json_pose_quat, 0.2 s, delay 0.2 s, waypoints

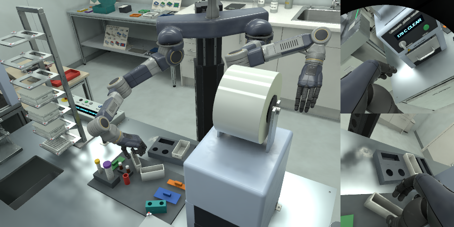R 441 -409 77, 0 0 -100, -35 94 0, 37, tips 15 21 124, 23 73 125, 6 73 125, -10 40 66, -21 39 60. L 462 269 305, 0 0 -100, -87 50 0, 96, tips 15 12 123, 21 -106 124, 4 -106 125, -13 -107 122, -28 -104 102. Base. Camera 1340 -207 898, -82 -2 -57, 3 100 -8
{"right": {"position": [0.441, -0.409, 0.077], "rotation": [0.002, -0.178, 0.984, 0.002], "gripper": 0.037, "thumb": [0.015, 0.021, 0.124], "index": [0.023, 0.073, 0.125], "middle": [0.006, 0.073, 0.125], "ring": [-0.010, 0.040, 0.066], "little": [-0.021, 0.039, 0.060]}, "left": {"position": [0.462, 0.269, 0.305], "rotation": [0.001, 0.500, -0.866, -0.001], "gripper": 0.096, "thumb": [0.015, 0.012, 0.123], "index": [0.021, -0.106, 0.124], "middle": [0.004, -0.106, 0.125], "ring": [-0.013, -0.107, 0.122], "little": [-0.028, -0.104, 0.102]}, "base": [0.000, 0.000, 0.000]}

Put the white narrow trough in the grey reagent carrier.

{"right": {"position": [0.442, -0.408, 0.054], "rotation": [0.002, -0.173, 0.985, 0.001], "thumb": [0.015, 0.021, 0.125], "index": [0.023, 0.073, 0.126], "middle": [0.007, 0.073, 0.125], "little": [-0.021, 0.039, 0.059]}, "left": {"rotation": [0.001, 0.502, -0.865, -0.001]}}
